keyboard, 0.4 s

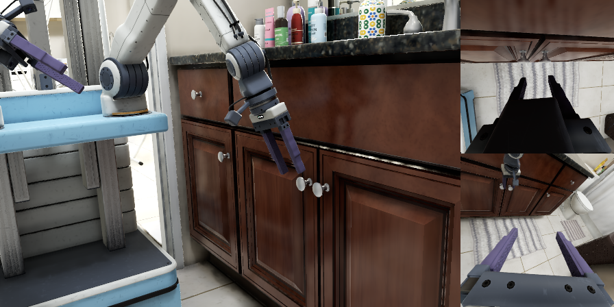R -286 12 760, 83 52 -20, 4 -42 -91, 80. L 118 228 885, 36 93 -2, 54 -22 -81, 45. Camera 797, -1 21 98, 100 5 0

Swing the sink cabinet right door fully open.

L> d6 f2 s4 e1
